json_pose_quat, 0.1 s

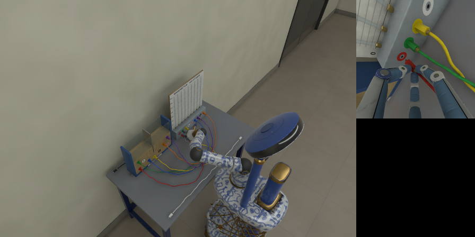R 647 -72 67, 68 0 -73, -73 0 -68, 9, tips 0 -19 147, 9 2 150, -10 3 150. Base. Camera -269 986 1768, 47 -50 -72, -75 -66 -3
{"arm": {"position": [0.647, -0.072, 0.067], "rotation": [0.259, -0.658, 0.659, -0.258], "gripper": 0.009, "thumb": [0.000, -0.019, 0.147], "index": [0.009, 0.002, 0.150], "middle": [-0.010, 0.003, 0.150]}, "base": [0.000, 0.000, 0.000]}

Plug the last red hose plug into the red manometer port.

{"arm": {"position": [0.650, -0.072, 0.069], "rotation": [0.258, -0.655, 0.661, -0.259], "gripper": 0.000, "thumb": [0.000, -0.018, 0.147], "index": [-0.003, 0.000, 0.144], "middle": [0.004, 0.000, 0.144]}}
